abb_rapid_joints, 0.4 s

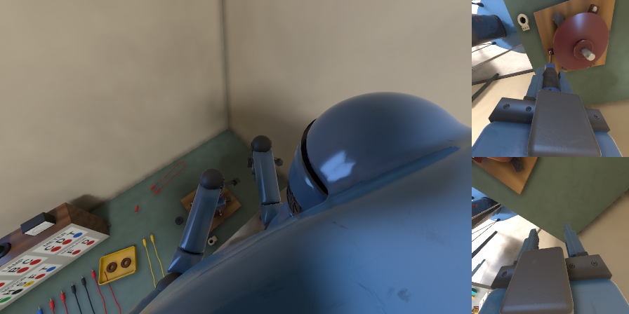R joints 31 -4 117 0 -112 -80, 351 -379 200, 0 0 -100, 75 -66 0, 52. L joints -54 16 93 0 -109 121, 341 -150 209, 0 0 -100, 92 -40 0, 30. Torso joints 817. Base. Camera 85 -44 951, 44 -35 -83, -62 -78 0
T_ROB_R: MoveAbsJ [31.2,-4.5,116.9,0.1,-112.3,-80.2], vmax, fine, tool0;
T_ROB_R: g_MoveTo 52.3;
T_ROB_L: MoveAbsJ [-54.5,16.3,92.7,0.1,-109.1,121.2], vmax, fine, tool0;
T_ROB_L: g_MoveTo 29.9;
Set_torso [817.0];
Set_base [0.0,0.0,0.0];

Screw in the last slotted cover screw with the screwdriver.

T_ROB_R: MoveAbsJ [31.2,-4.4,116.8,0.1,-112.3,-80.2], vmax, fine, tool0;
T_ROB_L: MoveAbsJ [-54.5,16.1,92.5,0.0,-108.7,67.6], vmax, fine, tool0;
T_ROB_L: g_MoveTo 20.3;
Set_base [0.2,-0.2,0.0];
